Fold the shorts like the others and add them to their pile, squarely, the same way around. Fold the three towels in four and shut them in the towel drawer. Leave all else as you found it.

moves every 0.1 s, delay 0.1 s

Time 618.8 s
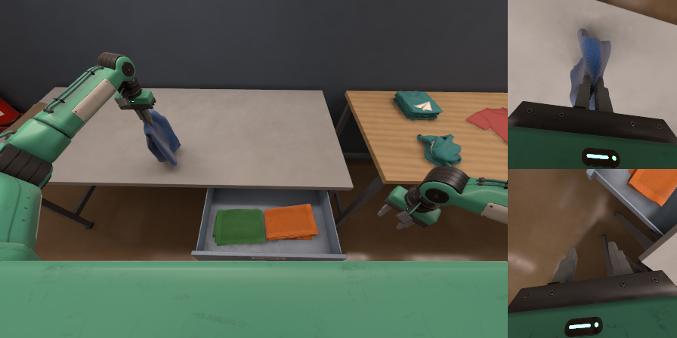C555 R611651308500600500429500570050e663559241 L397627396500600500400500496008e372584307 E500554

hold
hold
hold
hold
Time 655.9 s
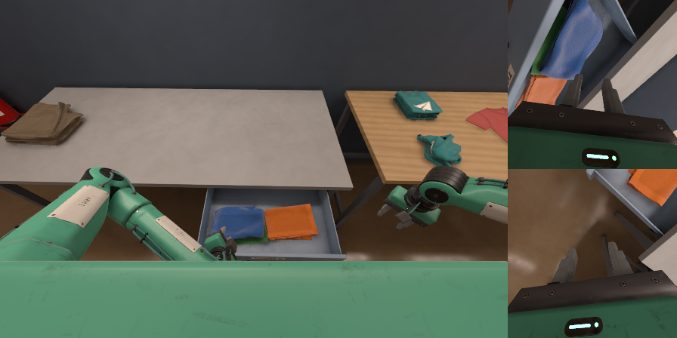C555 R610651308500600500429500570050e663559241 L477671301499570572457435562032e402613310 E500554

L524510469508508509500e516551454
L526512468508508509500e509553439
L526514467509508510500e512546438
L526515469509508510500e518534450
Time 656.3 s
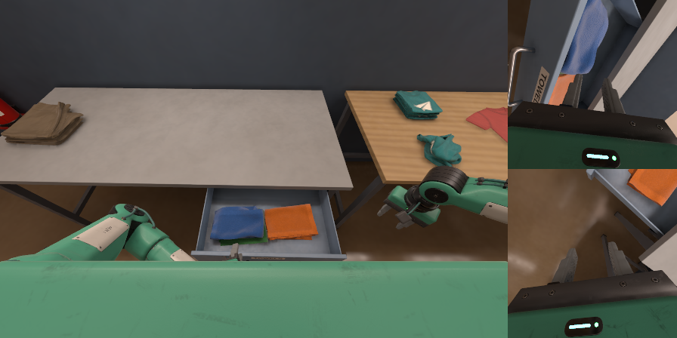C555 R610651308500600500429500570050e663559241 L489676287497559581477421557032e411640285 E500554

L526516473509509509500e521526461
L525518479507508508500e518521465
L522520482505506506500e513517464
L520525484502504504500e510514461
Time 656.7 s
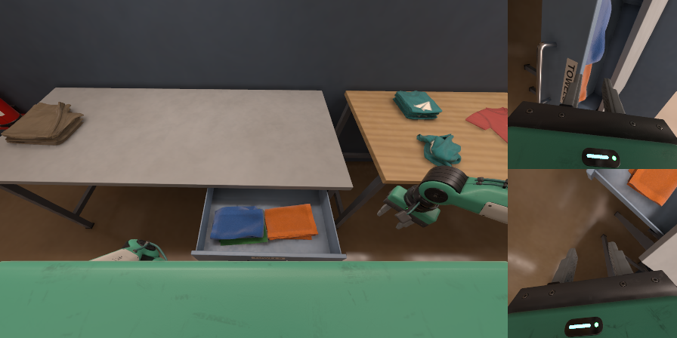C555 R610651308500600500429500570050e663559242 L499683278499550587493413550032e418648273 E500554

L520531486500502502500e509513459
L519534489498501501500e509511459
L517537491498501501500e511508467
L513538496
